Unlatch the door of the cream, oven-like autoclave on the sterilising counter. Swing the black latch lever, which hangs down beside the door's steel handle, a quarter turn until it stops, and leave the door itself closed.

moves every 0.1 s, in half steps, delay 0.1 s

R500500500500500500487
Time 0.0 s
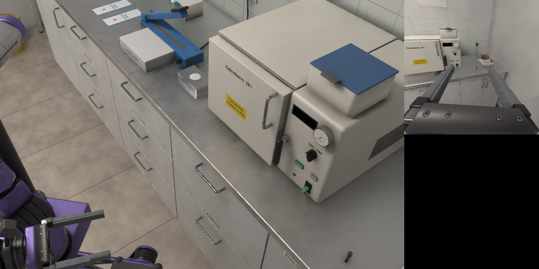C545 R453672359595508530529507405080e352639412

R515498508500498502500e493502493
R540492517498496502482e496500485
R567490529498496504500e495498473
R587492542498494504486e492498457
R592498550496492503500e492500440
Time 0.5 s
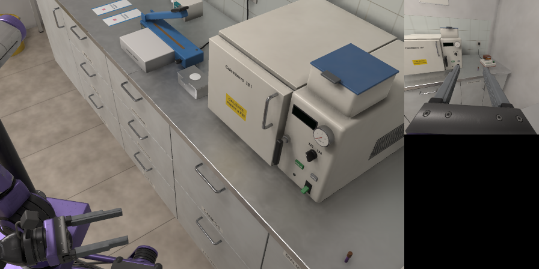C545 R464671363594510533532506405047e351639409

R594506556495494505487e505496442
R589514562497494506500e522490452
R586522566498494504486e538486458
R582528569498494504500e546486460
R578532571496496503500e550486460
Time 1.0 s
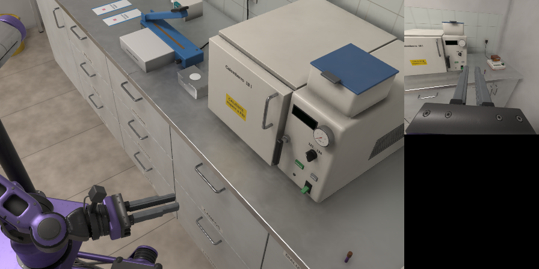C545 R489674380591516539538504408013e355637394

R556526552498498502500e535492462
R523512523500498502500e509502463
Re489510462
Re485512460
Re486514456
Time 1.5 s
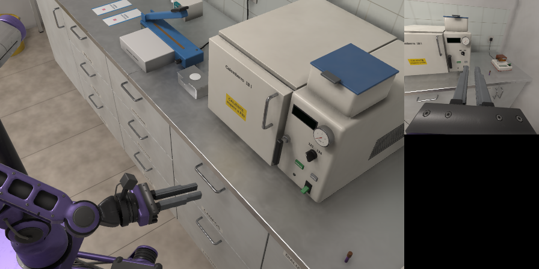C545 R498678389590518540541503409013e362636384

Re486516452
R500502500e486518450
Re487522448
Re489524446
R511508509500500500487e506516452
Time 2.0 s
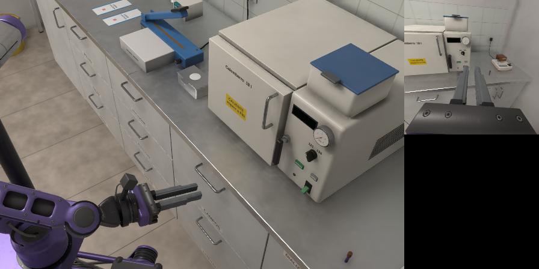C545 R498678389590518541541503409013e358641370

R539526539498498502500e549494478
R560542566495494505500e586470517
R565550577495494505500e602458556
R559550572496494503500
R556548568496494503500
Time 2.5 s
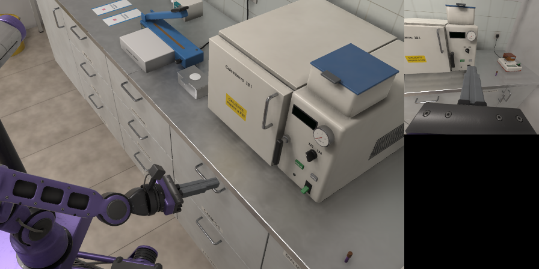C545 R511688403587522544544502410000e373637370

R552544563496494503500
R551542561498494502500
R497500496500500500500
hold
R502504502
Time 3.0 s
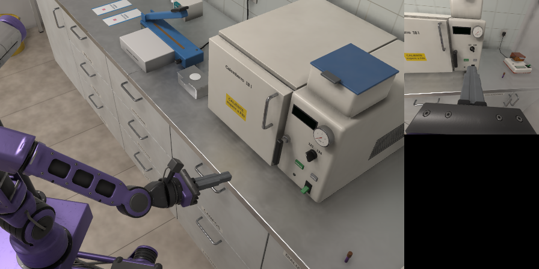C545 R517693411586523546547502412000e388632386

hold
hold
R500500500500500500500
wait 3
R500500500
R499498504500498500500
R499492510498496500500e494502483
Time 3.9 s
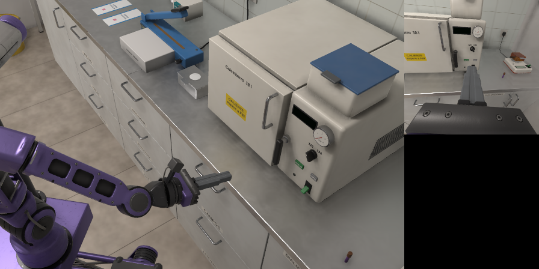C545 R517693411586523546547502412000e388633386

R496488514498494500500e490506468
R496484514498492500500e489508460
R498482518498492502500e492510453
R498480516498492502500e495514443
R500482514498490500500e501518434
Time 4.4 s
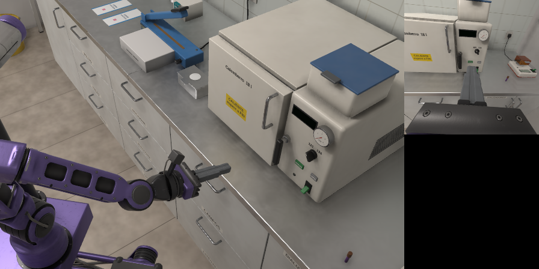C545 R516689415582525551553500415000e386634377

R506486513496490499500e510526427
R513492512496492499500e520532422
R519498509498494502500e533538420
R527508508500496502500e547544419
R537518509498496502500e558552425
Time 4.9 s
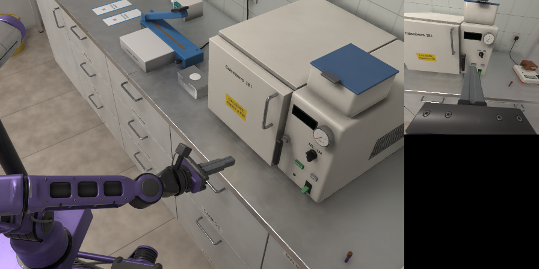C545 R520686418578526557559498419000e390642357

R543530512e571558433
R551540515500500502500e580562442
R554550519499500504500e589566453
R555560525499502506500e593570466
R554566533e594570478
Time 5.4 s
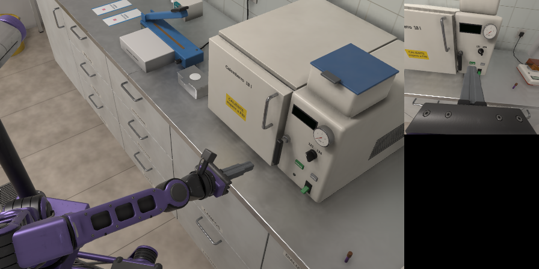C545 R533697422576529558560499420000e411658340

R551570539498502504500e592570490
R547572544498502504500e585566501
R538572547498502504500
R531566544498502504500
R523558539498502504500e556546515
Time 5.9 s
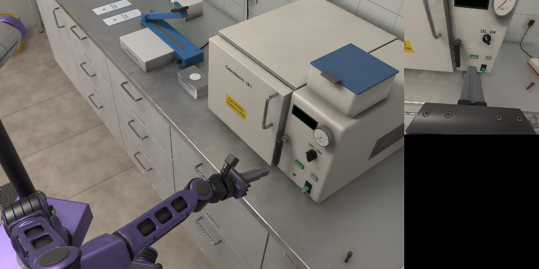C545 R546716434576532556559500419000e435677338

R518548535498502502500e544536516
R513538528e532528514
R506524517e519518509
R503510508e509508505
Re504502502
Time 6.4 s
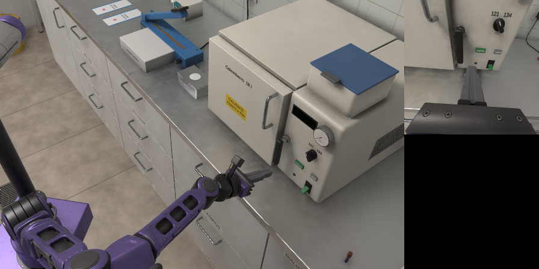C545 R550727442577534555558500419000e446686341

R500500500500500502500
hold
hold
R517514512
R535526527
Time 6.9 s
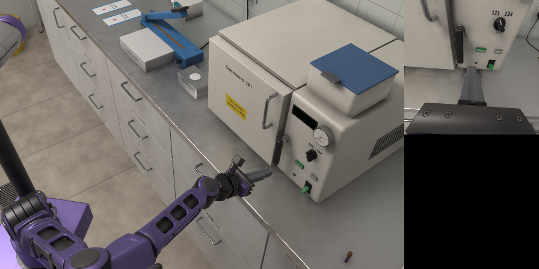C545 R551727442576534555558500419000e446686342

R544534536
R544532536
R538524535
R526516530
R509508525
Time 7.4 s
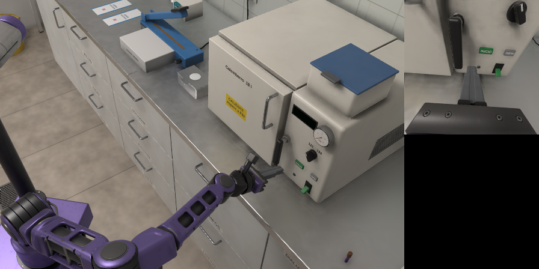C545 R562735451576534555558501419000e457694351

R493502525
R482498528
R478500531498500500500
R465496550
R455490565
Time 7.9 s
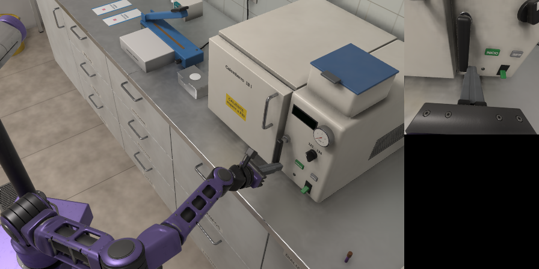C545 R561735456578535552555499417000e460696354

R453478567
R453468565
R456456561
R461448555
R468440546
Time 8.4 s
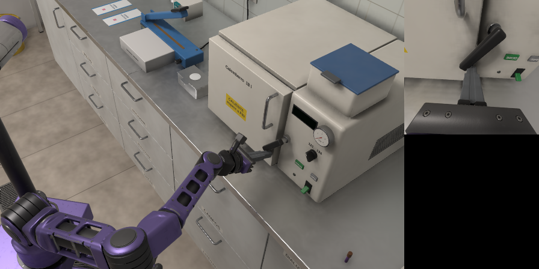C545 R553732467577537552556499417000e461693358

R473434539
R480432532505496495500
R487436523
R492438513
R497440510
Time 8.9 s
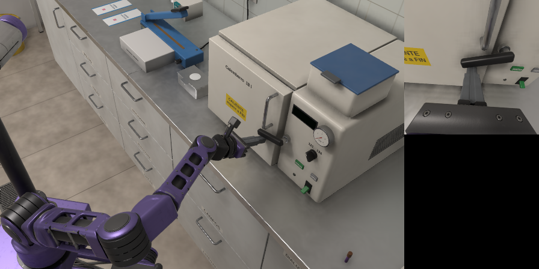C545 R549722473576537553558500418000e460684362

R499446504
R502454502
R502462500
hold
hold
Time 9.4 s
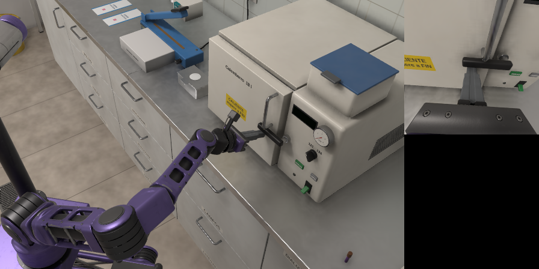C545 R548718474575538554558500419000e458680364

R500486498
R495506493505500493520
R477510479
R458510464500500500540
R441494454500500500534
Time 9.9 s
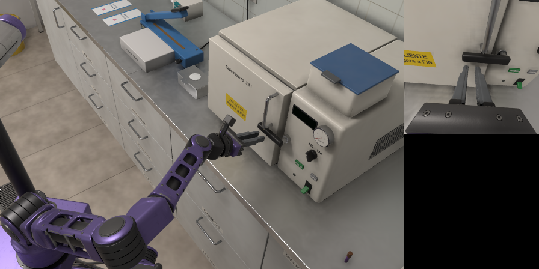C545 R544719470577534555558500419022e458684360

R433484445500500500540
R433476443500500500536
R440476448
R453482458
R468486470
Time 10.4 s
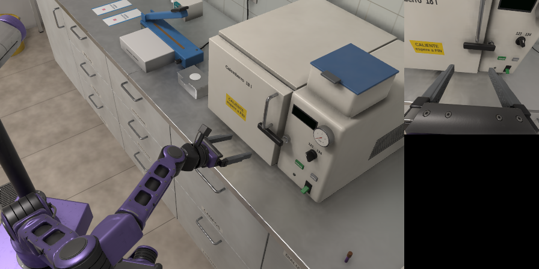C545 R527714456577534554558499418080e444678345

R484492484
R495498495
R500500500
hold
hold
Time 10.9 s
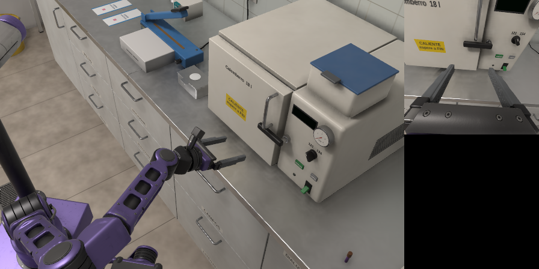C545 R524713453577534554558500419080e438676341

hold
hold
hold
hold
hold
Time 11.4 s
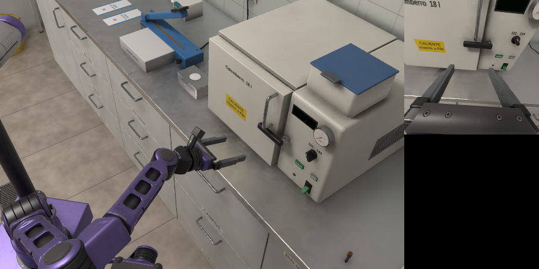C545 R524713453577534554558500419080e438676341

hold
hold
hold
hold
hold
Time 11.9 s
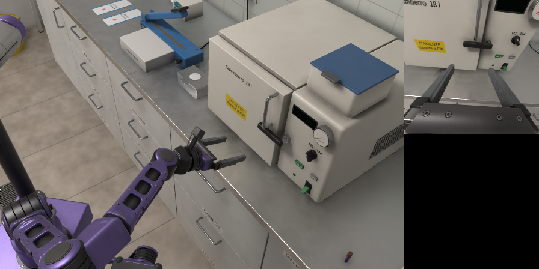C545 R524713453577534554558500419080e438676341

hold
hold
hold
hold
hold
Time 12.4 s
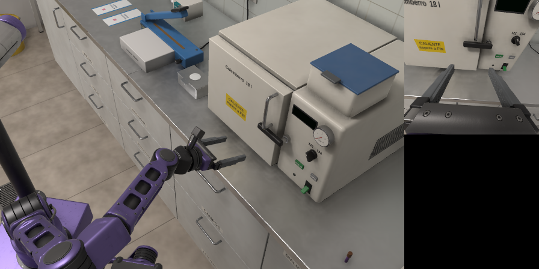C545 R524713453577534554558500419080e438676341

done
